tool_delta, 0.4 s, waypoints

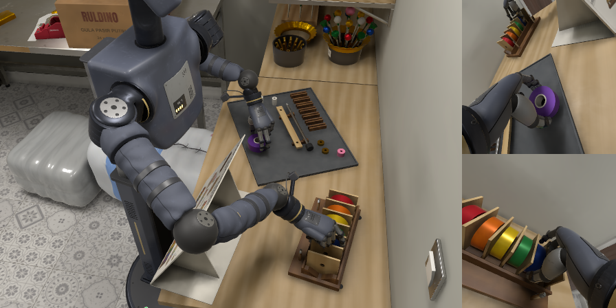R 222 1080 753, 26 96 -4, 89 -26 -38, 51, tips 15 2 125, 15 91 125, 6 44 63, -10 43 56, -22 41 51. L 49 1123 1232, 0 100 -1, -43 0 90, 70, tips 15 -5 124, 24 -90 126, 7 -90 125, -10 -40 61, -21 -39 55. Base. Camera 1170, -3 69 72, 100 4 0

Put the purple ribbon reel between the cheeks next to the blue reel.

R508514444499501500509t500493500i500507500m500499509r500498506l501498505 L468462431507519472486t501484500i499508500m500508500r500499495l500499497 B500500500
